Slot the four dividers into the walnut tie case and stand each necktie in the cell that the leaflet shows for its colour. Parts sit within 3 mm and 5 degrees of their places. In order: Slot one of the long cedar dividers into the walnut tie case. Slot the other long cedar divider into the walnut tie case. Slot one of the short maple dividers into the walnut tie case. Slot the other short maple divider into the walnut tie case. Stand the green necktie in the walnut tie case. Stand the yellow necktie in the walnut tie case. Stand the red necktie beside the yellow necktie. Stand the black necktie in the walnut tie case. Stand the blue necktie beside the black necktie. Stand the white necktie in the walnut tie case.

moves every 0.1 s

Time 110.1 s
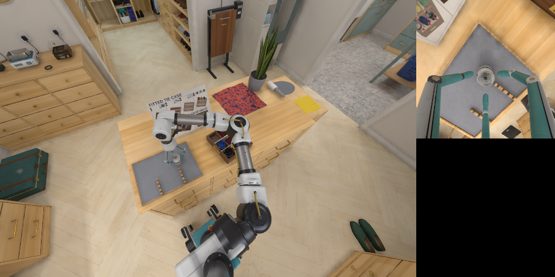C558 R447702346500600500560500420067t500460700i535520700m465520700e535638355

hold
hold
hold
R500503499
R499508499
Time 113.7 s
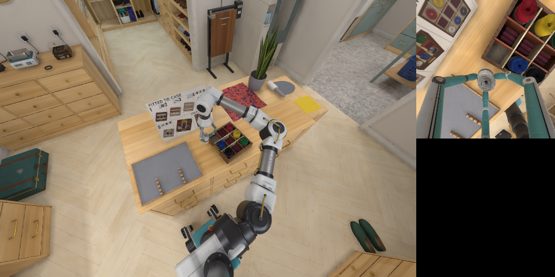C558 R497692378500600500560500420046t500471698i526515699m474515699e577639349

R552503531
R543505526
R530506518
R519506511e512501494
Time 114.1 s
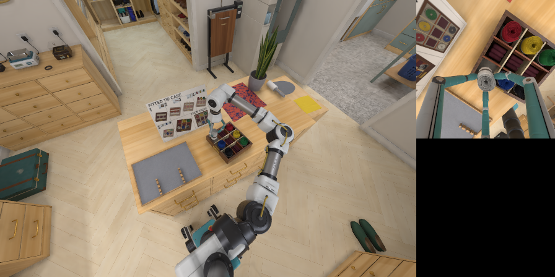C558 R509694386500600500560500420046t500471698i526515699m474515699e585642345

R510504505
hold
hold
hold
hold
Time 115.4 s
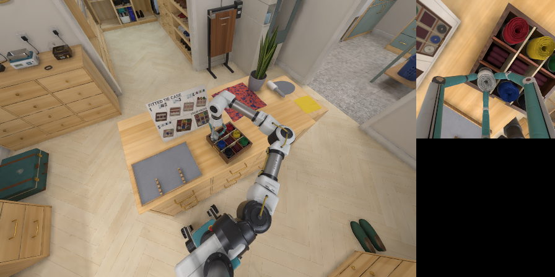C558 R511707388500600500560500420046t500471698i526515699m475515699e588645344

R500509499
R500505498t500504499i492497498m508496498
R500502498t500501500i497499500m503499500
R500501498t500499500i501500500m499500500
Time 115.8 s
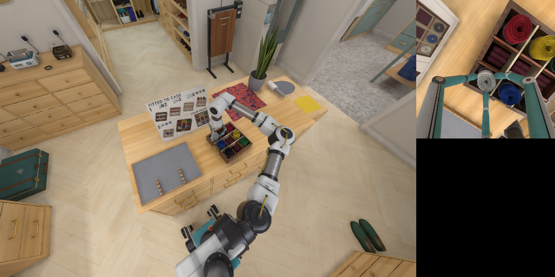C558 R511709388500600500560500420047t500470699i527515699m474516699e588646344

Rt500499500i501501500m499501500
Rt500498500i502501500m499501500
Rt500498500i502501500m498501500
Rt500494500i505503500m495503500
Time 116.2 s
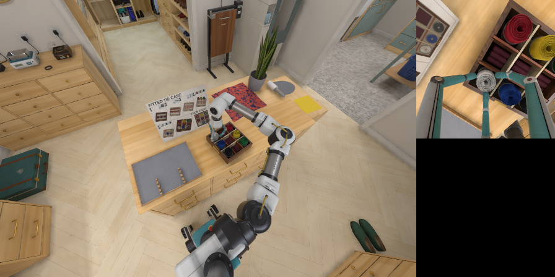C558 R511709388500600500560500420053t500467699i529516699m472517699e589646344

Rt500494500m494503500
Rt500496501
R499497499t500498501i502501500
R499490499i501501500
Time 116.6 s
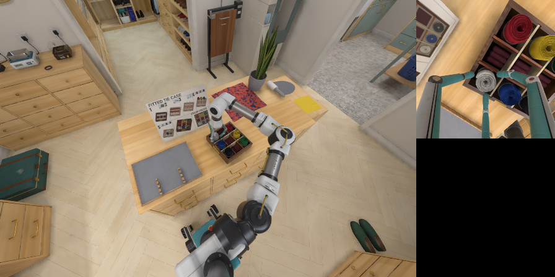C558 R511709388500600500560500420064t500462699i533519699m467519699e589646344

R499480499t500497500i502502500m497501500
R501463498t500492500i507505500m493504500
R503448498t500488500i511506500m489506500
R508440499
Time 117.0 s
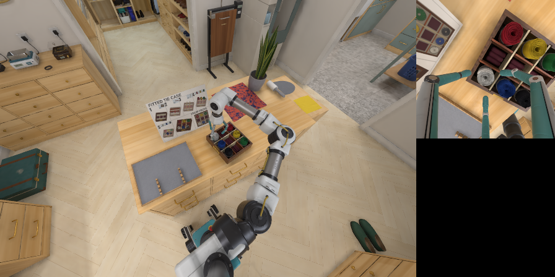C558 R512698388500600500560500420084t500451700i542524699m458524699e588644344

R513441499
R515452499i501501500
R514465499
R510478499
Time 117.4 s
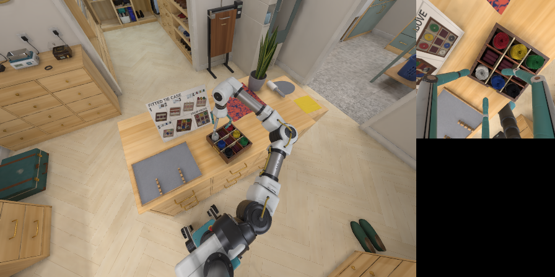C558 R516684388500600500560500420089t500449699i544525699m456525699e588640343

R507488499
Re503496499
hold
hold
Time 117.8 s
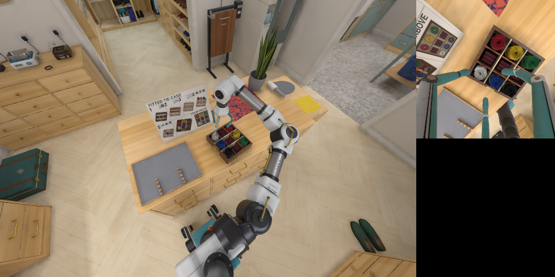C558 R517683388500600500560500420089t500449699i544525699m456525699e589639343

hold
hold
hold
hold
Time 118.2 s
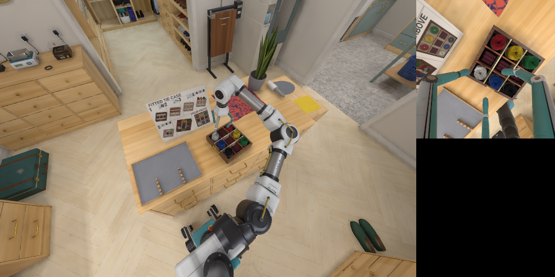C558 R517683388500600500560500420089t500449699i544525699m456525699e589638343

hold
hold
hold
hold
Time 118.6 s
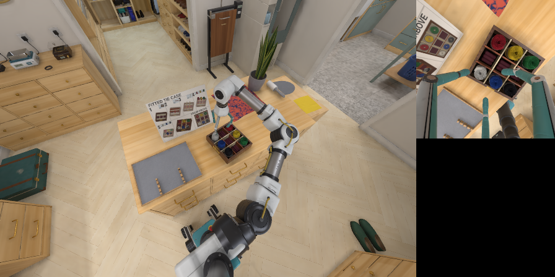C558 R517683388500600500560500420089t500449699i544525699m456525699e589638343

done
